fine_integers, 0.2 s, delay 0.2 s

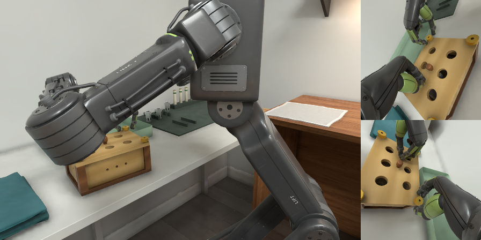R 374 -54 881, 0 1 -100, 90 43 1, 31, tips 13 23 124, 24 69 125, 6 69 125, -10 43 59, -22 40 54. L 418 100 880, 0 -1 -100, -27 96 -1, 0, tips 13 -43 123, 18 -50 125, 4 -48 124, -10 -43 56, -22 -41 51. Base. Camera -26 768 1192, 22 -92 -31, -97 -22 -3
37360,-5439,88099,-16759,-26566,-107,3110,1323,2335,12412,2378,6941,12502,600,6950,12496,-999,4272,5938,-2189,3987,5361,41834,10011,87981,-4351,31090,-186,0,1259,-4305,12310,1754,-4989,12464,437,-4765,12369,-1041,-4278,5631,-2193,-4149,5130,0,0,0

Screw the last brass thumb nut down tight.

37416,-5499,88064,-10651,-29565,17,3097,1475,2387,12433,2383,6926,12498,597,7013,12490,-990,3979,6524,-2103,3903,5951,41764,10163,87388,-4352,31114,-71,0,1807,-6830,11062,1944,-3712,11909,507,-3771,11753,-1061,-4301,5608,-2157,-4146,5120,6,-14,-6
